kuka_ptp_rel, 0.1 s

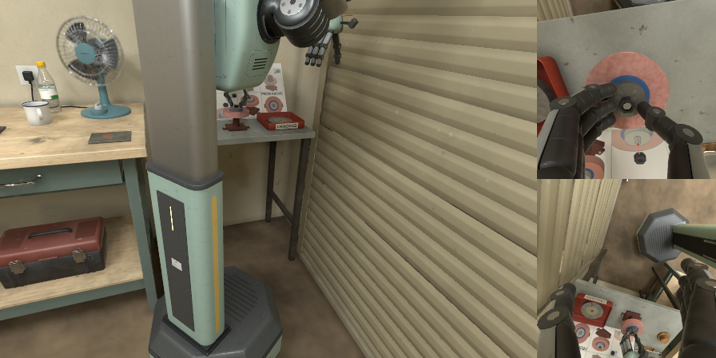R joints -29 142 56 132 -65 40 8, 384 -176 1216, -1 0 -100, -99 16 1, 126, tips 0 -75 145, 23 74 147, 0 74 147, -23 74 147. L joints 101 52 -115 115 -73 0 104, 461 279 973, -1 1 -100, -68 73 1, 25, tips 0 23 145, 23 -21 146, 0 -20 147, -23 -20 146. Torso joints 823. Base. Camera -644 -625 1326, 75 47 -46, 56 -83 6

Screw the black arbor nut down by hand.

L: PTP_REL {A1 -0.09, A2 0.06, A3 0.10, A4 0.05, A5 0.00, A6 -0.12, A7 11.38}
L: GRIP(23.8)
L: SET_thumb({thumb_x 0.0, thumb_y -1.4, thumb_z 0.0})
L: SET_middle({middle_x 0.0, middle_y 0.9, middle_z 0.0})
